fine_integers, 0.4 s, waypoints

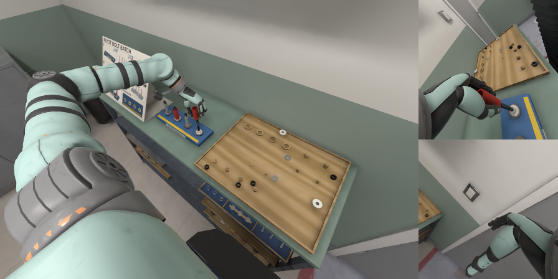R 405 -351 507, 0 0 -100, 100 0 0, 81, tips 13 -10 103, 18 89 104, 3 90 105. L 427 428 130, 0 0 -100, -47 88 0, 17, tips 14 -23 105, 21 -52 106, 6 -52 105. Base. Head 40 47. Camera 99 52 581, 45 44 -77, 64 -76 -6
40537,-35066,50738,-22204,-22187,22,8060,1259,-1035,10329,1784,8899,10428,338,8963,10528,42651,42825,13012,7525,-30463,18,1651,1353,-2298,10493,2078,-5189,10649,563,-5230,10531,0,0,0,7015,8192

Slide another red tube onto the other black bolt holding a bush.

40571,-35053,50730,-22195,-22176,2,8060,1258,-1031,10331,1785,8896,10429,337,8961,10529,42763,42736,10659,7441,-30063,162,96,1428,-2875,10382,1991,-4784,10541,545,-4976,10451,5,-19,0,7011,8189
